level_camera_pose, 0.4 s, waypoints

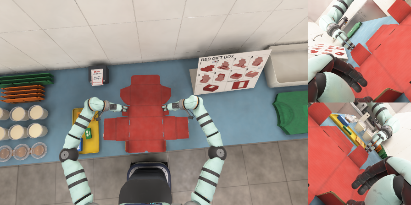R 78 1110 198, -30 95 0, -95 -30 -1, 18, tips 11 26 103, 18 56 106, 3 57 105. L -200 1110 192, 30 95 1, -95 30 -2, 17, tips 12 -27 103, 17 -56 105, 3 -57 106. Base. Camera 1990, 0 98 21, 100 0 0
R519778299470595500405470499018t500500500i500500500m500500500 L450778298530595501405530498017t500500500i500500500m500500500 B500500500

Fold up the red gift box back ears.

R517771300461592500408461498015t503501501i500502500m500502500 L453772298538592501408538499017t502502500i500498500m500498500
